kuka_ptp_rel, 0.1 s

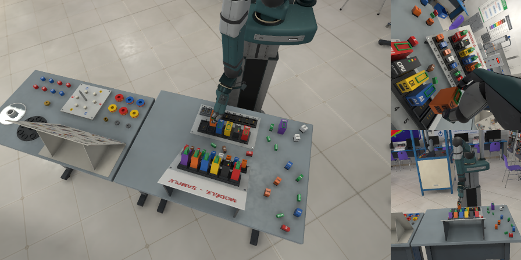R joints 30 56 134 -51 -31, 407 -207 144, -3 -34 -94, 100 -10 0, 32, tips 15 14 124, 15 77 125, 7 45 63. Torso joints 857. Base. Camera 1026 -186 1044, -51 -10 -86, -11 99 -5

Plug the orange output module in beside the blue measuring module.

PTP_REL {A1 0.35, A2 2.64, A3 -1.65, A4 -1.10, A5 0.09}
GRIP(17.0)
